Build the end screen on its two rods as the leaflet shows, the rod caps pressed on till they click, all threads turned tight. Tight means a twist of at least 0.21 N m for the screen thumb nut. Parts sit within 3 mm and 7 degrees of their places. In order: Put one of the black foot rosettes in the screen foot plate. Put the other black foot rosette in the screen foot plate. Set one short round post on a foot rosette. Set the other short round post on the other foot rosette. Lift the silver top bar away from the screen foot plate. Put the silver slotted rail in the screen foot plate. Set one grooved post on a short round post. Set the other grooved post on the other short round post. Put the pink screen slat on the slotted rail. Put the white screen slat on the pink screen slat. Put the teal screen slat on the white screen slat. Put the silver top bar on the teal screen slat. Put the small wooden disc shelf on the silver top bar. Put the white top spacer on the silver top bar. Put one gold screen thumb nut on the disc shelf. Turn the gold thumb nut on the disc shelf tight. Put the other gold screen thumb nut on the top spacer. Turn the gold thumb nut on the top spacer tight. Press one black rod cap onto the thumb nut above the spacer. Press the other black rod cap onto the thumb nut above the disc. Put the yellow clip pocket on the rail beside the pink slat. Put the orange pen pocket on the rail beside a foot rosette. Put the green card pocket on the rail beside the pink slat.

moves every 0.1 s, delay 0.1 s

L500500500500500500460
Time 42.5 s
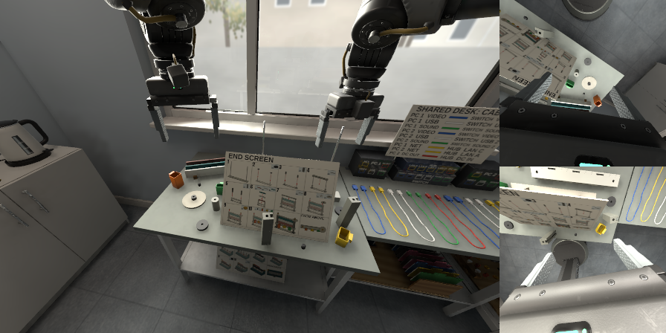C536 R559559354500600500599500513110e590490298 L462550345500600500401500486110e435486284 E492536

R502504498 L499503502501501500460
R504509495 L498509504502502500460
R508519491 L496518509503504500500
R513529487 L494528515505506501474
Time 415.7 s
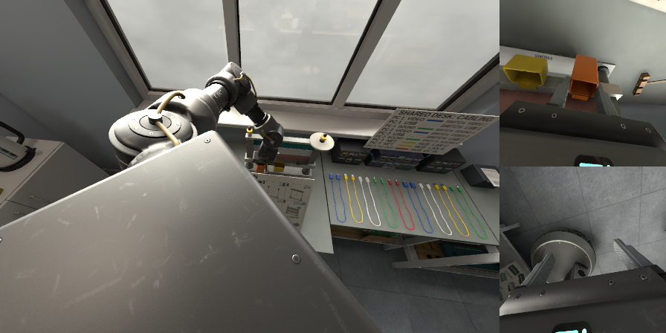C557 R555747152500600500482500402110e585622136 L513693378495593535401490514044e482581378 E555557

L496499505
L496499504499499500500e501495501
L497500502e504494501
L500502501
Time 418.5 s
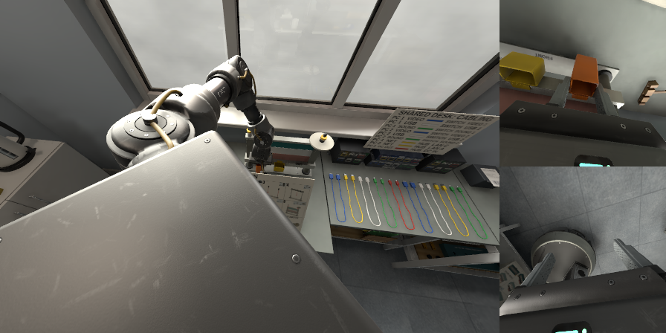C557 R555747152500600500482500402110e585622136 L512697380504594533401500513044e484576379 E555557

hold
L500501501500500500500
L500497500
L500492500
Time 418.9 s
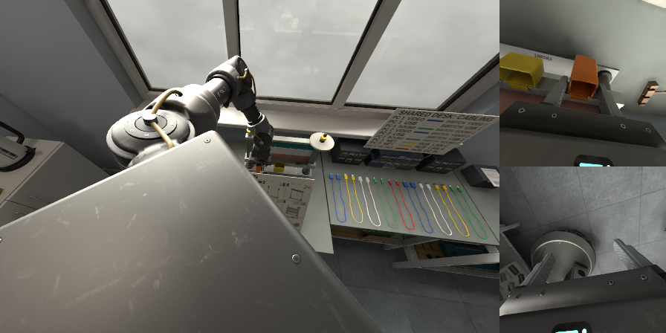C557 R555747151500600500482499402110e585622136 L512697380504594532401500513055e484576379 E555557

L500489500
L500487499
L500484500e489492504
L500478500e482491505
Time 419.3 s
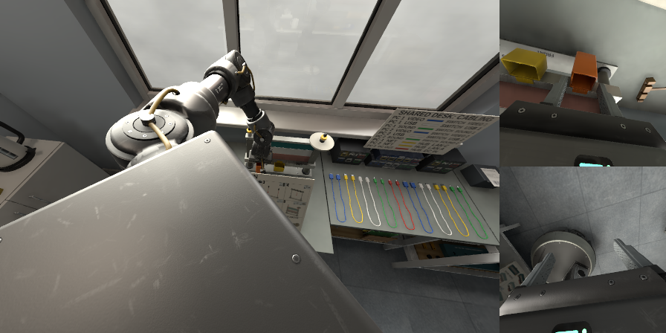C557 R555747152500600500482500402110e585622136 L512692380504594533401500513055e483573380 E555557

L500473500e480490505
L501468500e481486505
L500468500e481488504
L500468500e485488502
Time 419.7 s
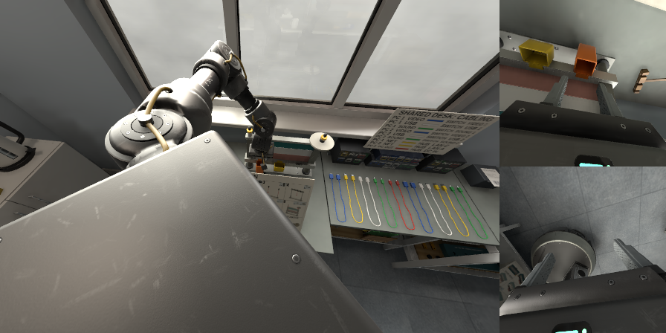C557 R555747151500600500482500402110e585622136 L512680380505594532401500513055e475569382 E555557

L500471500
L500476500500499500500
L500482498499495501500
L499485496498491501500
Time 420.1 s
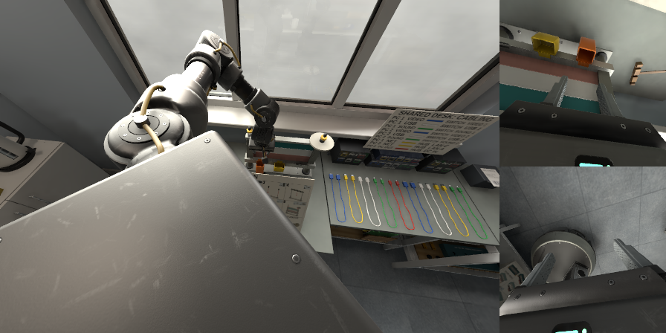C557 R555747151500600500482500402110e585622136 L512669380504595532401500512055e469563383 E555557

L499487492497487500500
L500487488497484500500
L499488485496482500500
L499489484496481500500
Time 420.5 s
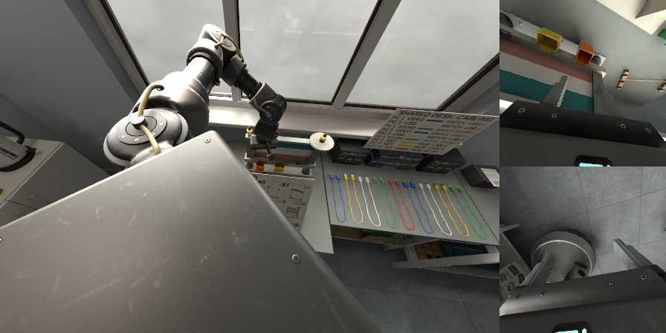C557 R555747151500600500482499402110e585622136 L511663376498596528400500492055e472560383 E555557

L499490484496481499500
L500491484496481499500
L500492484496481499500
L500492485496482499500e507491500
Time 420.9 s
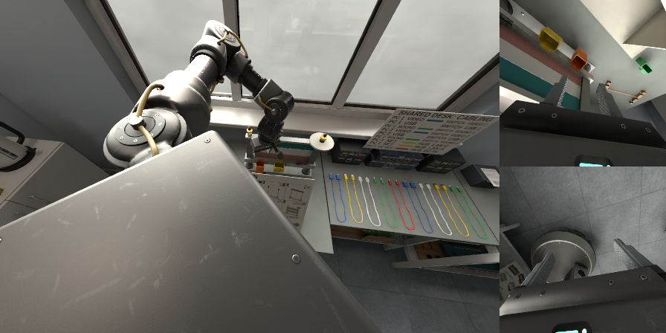C557 R555747152500600500482500402110e585622136 L511659369492597521406500465055e475558383 E555557

L500492485496481498500e506488499
L500492485497481498500
L500492485497481498500
L501492485497482498500
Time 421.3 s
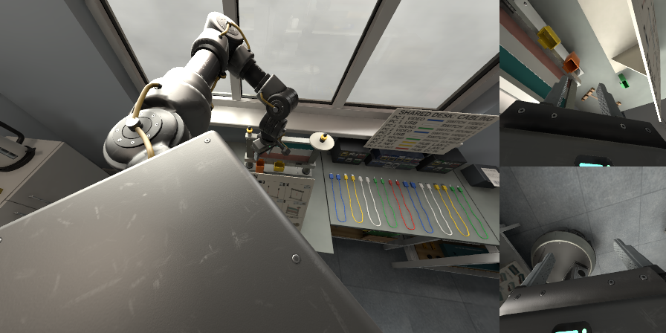C557 R555747152500600500482500402110e585622136 L511655363490599514420500440055e478554383 E555557

L500492485497482497500
L501492485497481497500
L501492484497481497500
L501491484498481497500
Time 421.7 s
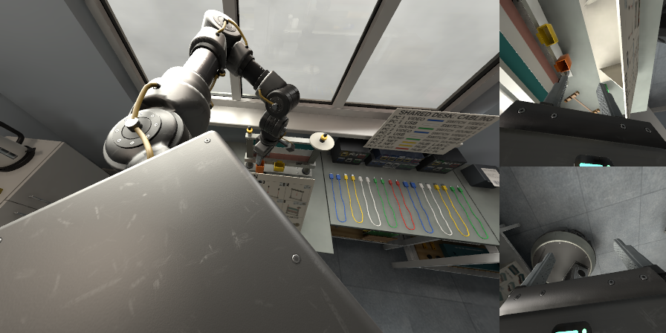C557 R555747151500600500482500402110e586622136 L512652356491599507439500421055e477553383 E555557

L501491484498481496500
L501491484498481496500
L501491484498482497500
L501490484498482497500e500492500
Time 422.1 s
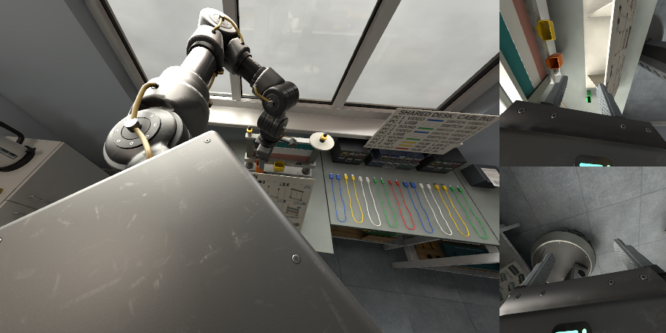C557 R555747152500600500482500402110e586622136 L512647349496600502466500406055e475551383 E555557

L501491485499484496500
L501492486500487497500
L501496490498491499500
L501500495494496500500
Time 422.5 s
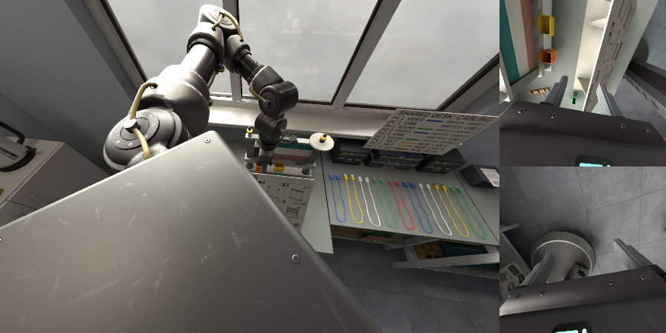C557 R555748152500600500482500402110e585622136 L512645343499600500484500401055e475550383 E555557

L500504498491499501500
L499505499488500501500e479512501
L499506499486500501500e477512502
L499506499486500501500
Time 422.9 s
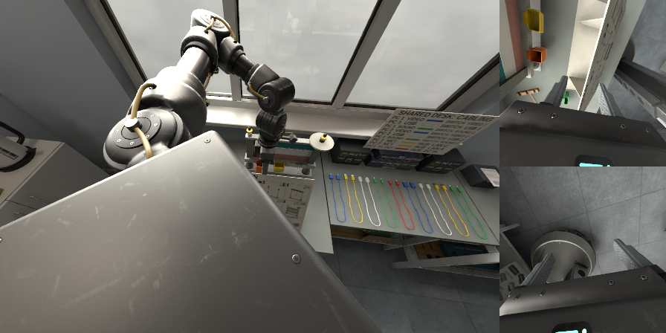C557 R555747152500600500482500402110e585622136 L512646342498599486487486402055e470552384 E555557

L501505499486500502500
L501505499486500502500
L500505499486500502500
L499505499486500502500
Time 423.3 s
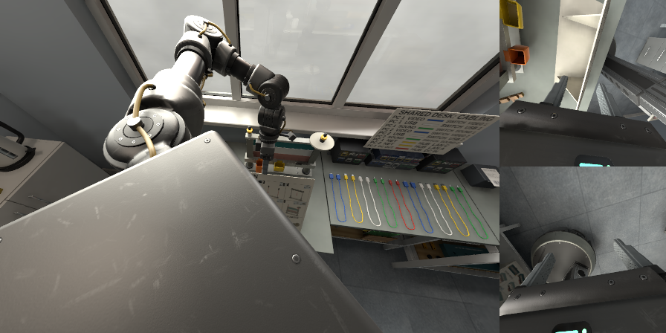C557 R555747152500600500482500402110e585622136 L512648342495594466487466407055e464555384 E555557

L500504499488500501500
L500503500492500501500
L500502500495500500500
L500501499
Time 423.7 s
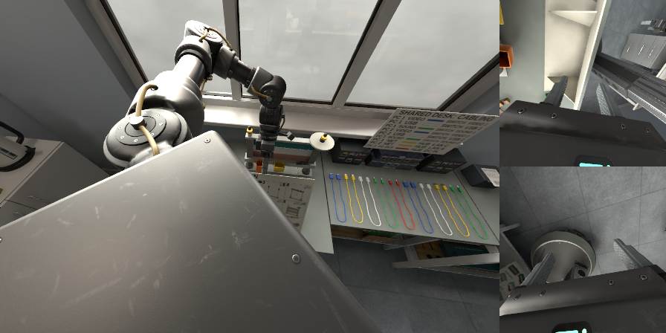C557 R555747151500600500482499402110e586622135 L512650342493588452488452413055e464558384 E555557

hold
hold
hold
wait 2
L501499500
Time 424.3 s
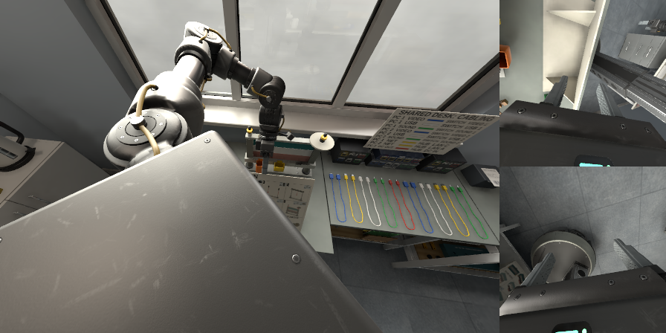C557 R555747151500600500482500402110e585622136 L512650342494587451488451414055e463558384 E555557

hold
hold
L500500500500500501500
hold
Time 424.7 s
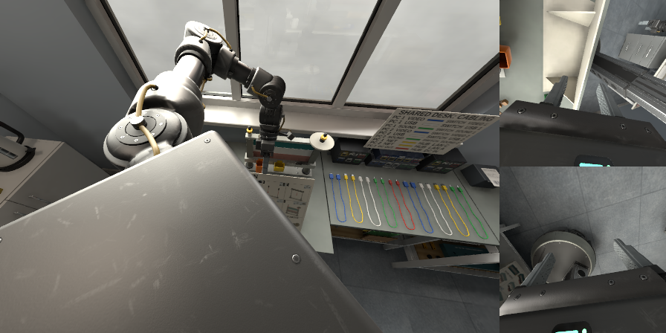C557 R555747152500600500482500402110e585622136 L512650342494587451488451414055e464558384 E555557

L500501499500500500475
L499505496
L498510494
L498514492
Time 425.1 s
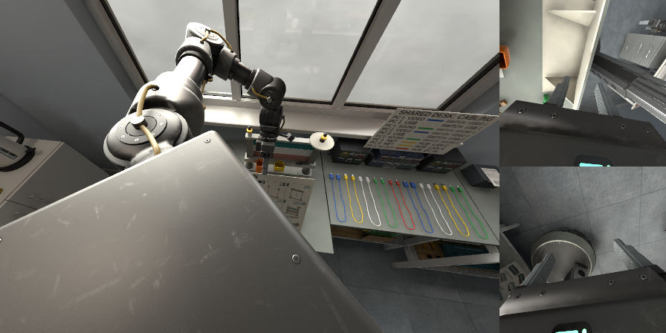C557 R555747152500600500482500402110e585622136 L512651341493587451488451414041e464559384 E555557

L498516490
L499515490
L499513492
L499507495
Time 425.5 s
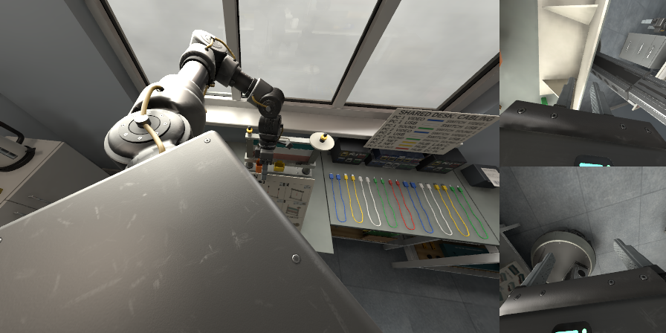C557 R555747151500600500482500402110e585622136 L512658337493587451488451414030e466563383 E555557

hold
hold
hold
L500500500500500500470
hold
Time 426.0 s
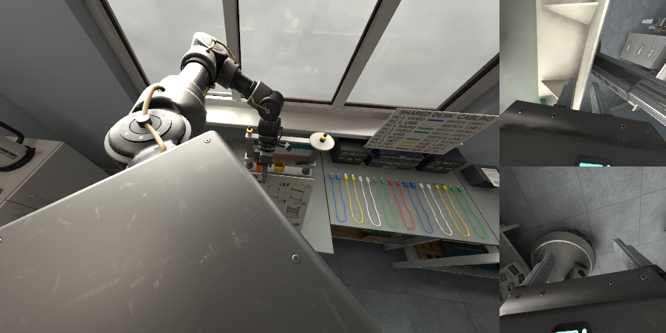C557 R555747152500600500482500402110e586622136 L511659336493587451488451414030e466564383 E555557

hold
hold
hold
hold
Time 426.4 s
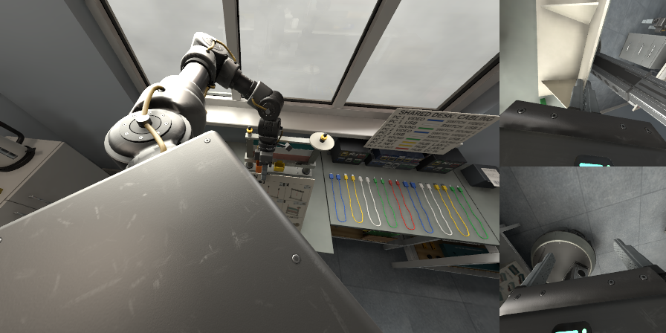C557 R555747152500600500482500402110e585622136 L511659336493587451488451414003e466564383 E555557

L500498500
L500496500
L501494498
L503495494
L504497489
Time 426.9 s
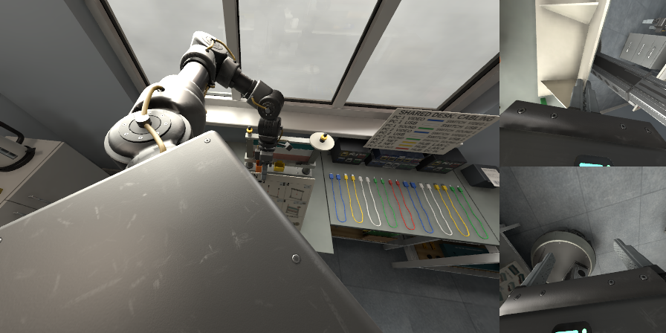C557 R555747151500600500482499402110e585622136 L511658336493587452488451413002e466563383 E555557

L505498486
L505498484e509501499
L505499484e511501499
L504500487e510502499
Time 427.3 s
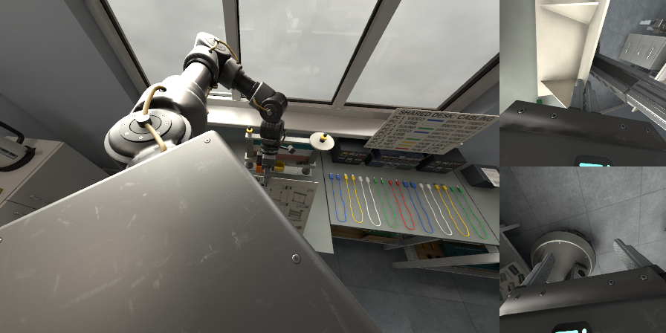C557 R555748151500600500482499402110e585623136 L514658329493587452488451413002e470565383 E555557

L502502492e506502500
L501502497
L500504499
L500502500499500500500
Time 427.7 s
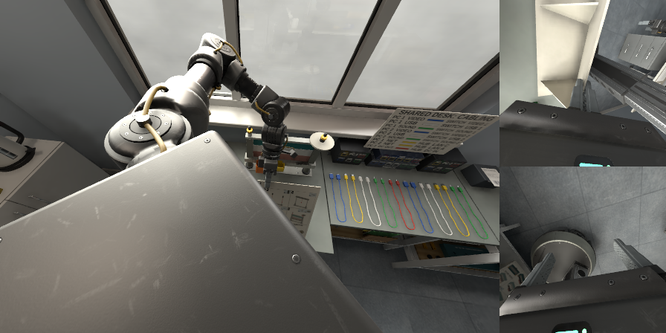C557 R555746152500600500482500402110e586622136 L514658327493587452488451414002e472564383 E555557

hold
hold
L500500500
hold
L500501500501500500540
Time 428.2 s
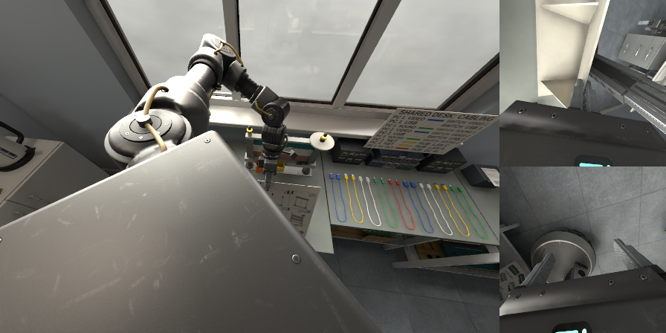C557 R555746151500600500482500402110e586622136 L515658327493587451488450414002e472565383 E555557

L500501499501500500540
L500501499500500500540
L500500500500500500540
L500500501500500500540
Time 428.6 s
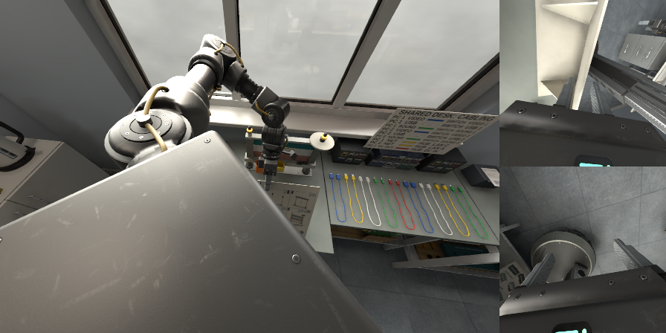C557 R555746152500600500482500402110e586622136 L515659327493587451488451414038e472565383 E555557

L500500500500500500533
hold
hold
L500497501
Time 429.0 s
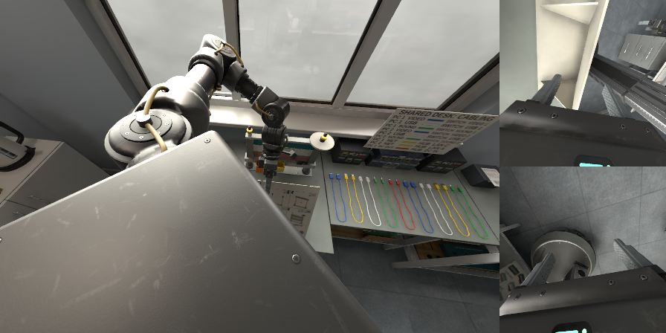C557 R555746152500600500482500402110e586622136 L515659327493587451488451414078e472565383 E555557

L500493504
L501487508
L501480511
L501472511
